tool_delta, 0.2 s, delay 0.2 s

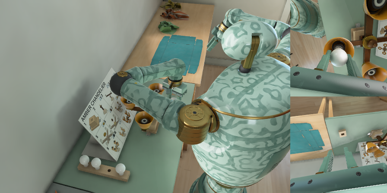R 345 721 1249, -47 88 7, -14 0 -99, 31. L 120 837 919, 0 100 0, -80 0 61, 42. Base. Camera 1047, -2 66 76, 100 3 0

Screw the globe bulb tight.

R500500500 L500500501500500603491 B500500500
